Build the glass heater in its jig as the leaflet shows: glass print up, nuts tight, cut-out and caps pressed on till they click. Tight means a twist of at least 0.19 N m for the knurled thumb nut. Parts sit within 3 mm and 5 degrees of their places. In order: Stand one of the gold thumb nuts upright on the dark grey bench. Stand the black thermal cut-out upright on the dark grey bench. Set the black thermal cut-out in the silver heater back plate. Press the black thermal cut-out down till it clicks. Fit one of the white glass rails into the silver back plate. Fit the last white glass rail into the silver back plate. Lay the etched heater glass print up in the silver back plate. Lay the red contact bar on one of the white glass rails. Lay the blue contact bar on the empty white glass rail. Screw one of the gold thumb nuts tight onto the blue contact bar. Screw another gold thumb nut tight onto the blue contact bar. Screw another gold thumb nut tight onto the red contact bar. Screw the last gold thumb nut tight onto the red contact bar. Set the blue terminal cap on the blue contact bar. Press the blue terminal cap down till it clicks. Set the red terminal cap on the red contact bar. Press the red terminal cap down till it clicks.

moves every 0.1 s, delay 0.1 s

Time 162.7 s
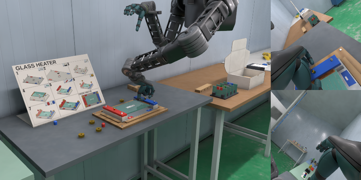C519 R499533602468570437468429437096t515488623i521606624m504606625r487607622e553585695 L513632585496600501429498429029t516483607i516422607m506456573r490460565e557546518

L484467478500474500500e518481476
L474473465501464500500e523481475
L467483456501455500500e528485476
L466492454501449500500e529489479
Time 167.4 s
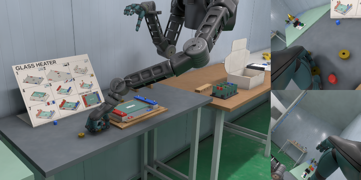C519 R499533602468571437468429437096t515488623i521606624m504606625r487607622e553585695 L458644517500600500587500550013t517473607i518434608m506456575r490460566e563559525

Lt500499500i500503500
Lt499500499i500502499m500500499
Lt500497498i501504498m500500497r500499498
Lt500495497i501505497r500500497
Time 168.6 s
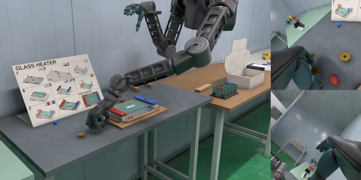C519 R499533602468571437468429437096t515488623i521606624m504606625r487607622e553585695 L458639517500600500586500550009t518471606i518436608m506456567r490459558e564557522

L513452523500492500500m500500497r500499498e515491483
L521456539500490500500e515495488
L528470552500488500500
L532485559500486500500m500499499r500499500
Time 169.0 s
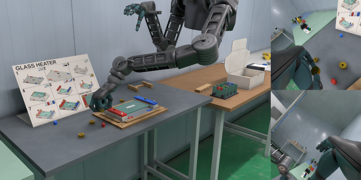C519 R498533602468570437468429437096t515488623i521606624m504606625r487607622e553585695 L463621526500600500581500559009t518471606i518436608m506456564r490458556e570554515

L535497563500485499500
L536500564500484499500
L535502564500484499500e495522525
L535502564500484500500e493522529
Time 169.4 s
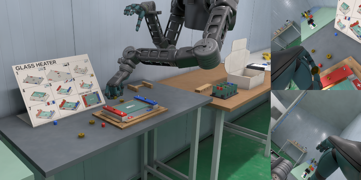C519 R499533602468571437468429437096t515488623i521606624m504606625r487607622e553585695 L477617550499600500567501574010t518471606i518436608m506455563r490457556e572560520

L535501563500484500500e492523534
L535502564500485499500e493524539
L535504563500487499500e494524542
L533508560500488499500e497522543
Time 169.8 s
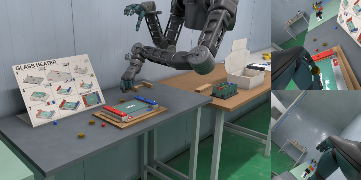C519 R499533602468571437468429437096t515488623i521606624m504606625r487607622e553585695 L491617575499600500549501587010t518471606i518436608m506455563r490457556e570569533

L528516550500491500500e500518538
L521522537500493500500
L512523520
L504519507
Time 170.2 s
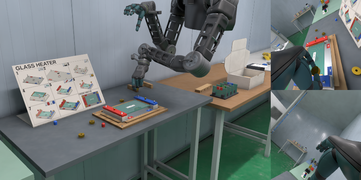C519 R499533603468571437468429437096t515488623i521606624m504606625r487607622e553585695 L503623596499600500536500593010t518471606i518436608m506455563r490457556e570577548

L500511501
hold
L500500500
hold
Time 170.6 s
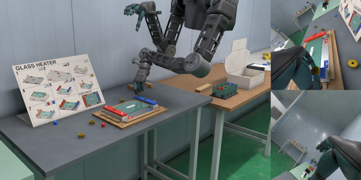C519 R499533602468571437468429437096t515488623i521606624m504606625r487607622e553585695 L504628598499600500535500594010t518471606i518436608m506455563r490457556e571578550

hold
hold
Le504503504
Le514510513
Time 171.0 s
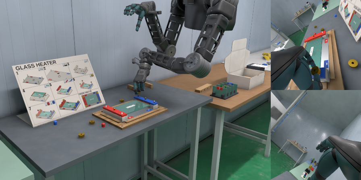C519 R498533602468570437468429437096t515488623i521606624m504606625r487607622e553585695 L504628598499600500535500594010t518471606i518436608m506455563r490457556e571579550

L500500501e522514520
Le525515525
Lt499496498i502509496e525513527
Le525512528
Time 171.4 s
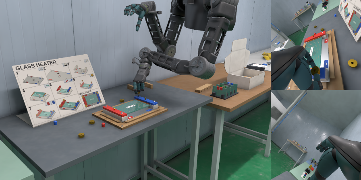C519 R499533602468571437468429437096t515488623i521606624m504606625r487607622e553585695 L504628598499600500535500594010t518471606i518436608m506455563r490457556e578583557

Le523509528
hold
hold
hold
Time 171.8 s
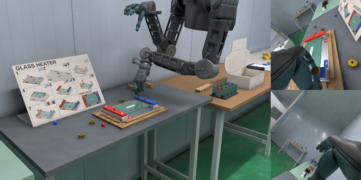C519 R499533603468571437468429437096t515488623i521606624m504606625r487607622e553585695 L504628598500600500535500594010t517471607i518436608m506455563r490457556e587586567

hold
hold
L501504499500499500500
L502508498
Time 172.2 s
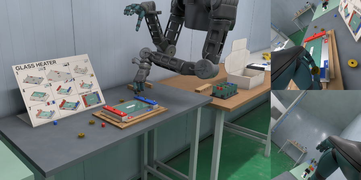C519 R499533602468571437468429437096t515488623i521606624m504606625r487607622e553585695 L504628598499600500535500594010t517471607i518436608m506455563r490457556e587586567

L502510499
L501508500501500500500
L500505500
hold
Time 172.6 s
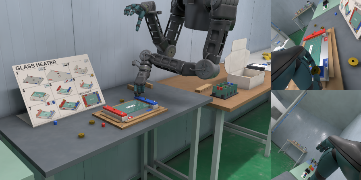C519 R498533602468570437468429437096t515488623i521606624m504606625r487607622e553585695 L504631597499600501534500594010t517471607i518437608m506455563r490457556e588587567

hold
L500502500500506499500t500491497i502512494m500500501
L500502500500515499500t501486494i503517491
L499502500500532499500t501485493i503517490
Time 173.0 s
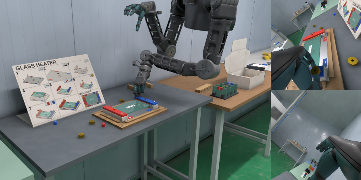C519 R499533602468571437468429437096t515488623i521606624m504606625r487607622e553585695 L504631597500600501539500592010t517471607i519437608m506455563r490457556e588587566

L498502500500549500500
L498502500500559500500m500500499
L498502500500561499500e504477432
L498502500500560499500
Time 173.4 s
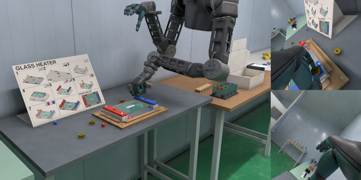C519 R499533602468570437468429437096t515488623i521606624m504606625r487607622e553585695 L504631597500600500588500548010t517471607i518437608m506455563r490457556e592584548

L498502501501560499500
L499502501501559500500e482461448
L499502501501558500500
L499502501501552499500
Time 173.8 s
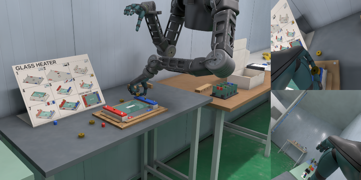C519 R499533602468570437468429437096t515488623i521606624m504606625r487607622e553585695 L503631597500600500594500467010t517471607i518437608m506455563r490457556e588571524

L500501501501546499500
L500501501501542500500
L500501501501541500500
L500501501500540500500
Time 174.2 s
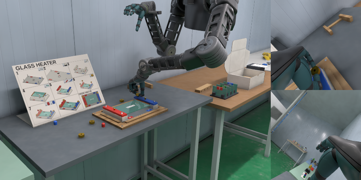C519 R498533602468570437468429437096t515488623i521606624m504606625r487607622e553585695 L503631598500600500555500417010t517471607i518437608m506455563r490457556e575556515

L500501501500541499500e469488509
L500501501500545499500
L501501501500550500500
L501501501500554500500
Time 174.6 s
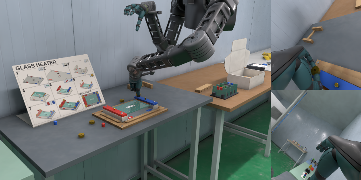C519 R498533602468570437468429437096t515488623i521606624m504606625r487607622e553585695 L503631598500600499498499400010t518471607i518437608m506455563r490457556e563551517

L501501501500558499500
L502501501500560499500e460496540
L502501500500560500500
L502501500500560500500
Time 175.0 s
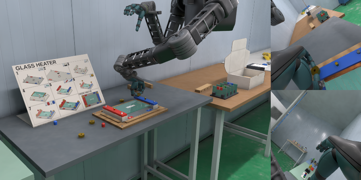C519 R498533602468571437468429437096t515488623i521606624m504606625r487607622e553585695 L503631599499600500427500432010t518471607i518437608m506455563r490457556e549551531

L502501500499560500500e469487541
L502501499499561500500
L501501499499560500500e478485531
L501501499499543499500
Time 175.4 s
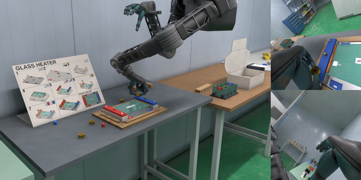C519 R498533602468571437468429437096t515488623i521606624m504606625r487607622e553585695 L504631599499600500401499510010t518471607i518437608m506455563r490457556e537547546

L500501499499520500500
L500501499500505500500
hold
hold
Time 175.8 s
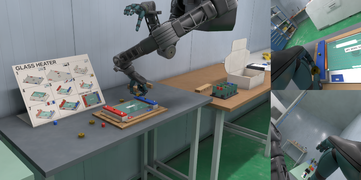C519 R499533603468571437468429437096t515488623i521606624m504606625r487607622e553585695 L504631599500600500407500538010t517471607i518437608m506455563r490457556e534544551

L500501500500494500500t500487494i503515492
L499501500500485500500t500494498i501507497
L499501500500467501500t500501500i499500500
L499501500499451501500t500503500i499498500e514508477
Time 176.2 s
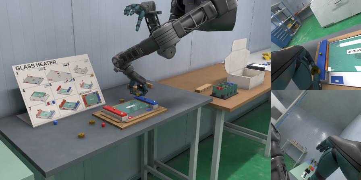C519 R499533602468570437468429437096t515488623i521606624m504606625r487607622e553585695 L504631599500600500403500525010t517471607i518436608m506455563r490457556e534545550

L499501500500442500500i500498500
L498501500500440500500i500498500
L499500500500439500500e530508459
L499500499500439500500i500499500m500501502r500501502
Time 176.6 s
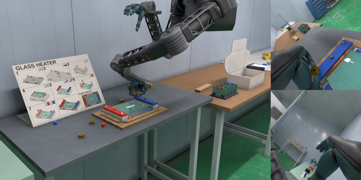C519 R499533602468570437468429437096t515488623i521606624m504606625r487607622e553585695 L503632599500600499415499448014t517474607i517434608m506455563r490457556e542549539

L498500499501440500500m500501505r500502504
L499500498501441501500m500501506r500502505e538500460
L499499499500445501500t501499500m500500506r500501505
L500499499500450500500m500500506r500501505
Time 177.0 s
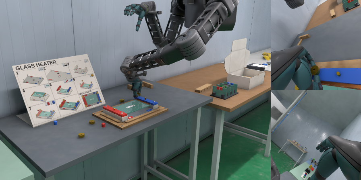C519 R499533602468570437468429437096t515488623i521606624m504606625r487607622e553585695 L503632598500600498490498400014t517474607i517433608m506457569r490459561e559550519

L500500501501454500500e533507482
L501500500501457501500e540521491
L502500499500458501500m500500501r500500501e541526498
L501500499500458501500
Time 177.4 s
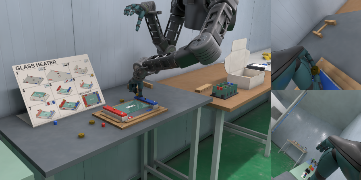C519 R499533602468571437468429437096t515488623i521606624m504606625r487607622e553585695 L503632598501600500544499410013t517473607i517433608m506457573r490460565e569553515

L500500499500457501500r500500501
L500501499500456500500
L501501500499451500500
L501500501499444500500m500500501
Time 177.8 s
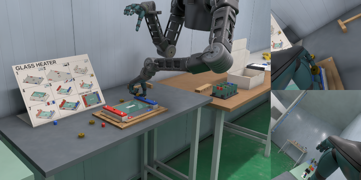C519 R499533602468571437468429437096t515488623i521606624m504606625r487607622e553585695 L503632597501600500591499459013t518473607i517433608m506457573r490460566e586567521

L501500500499440501500
L501500500499439501500
L501500500499439500500e506532564
L502500501499439500500
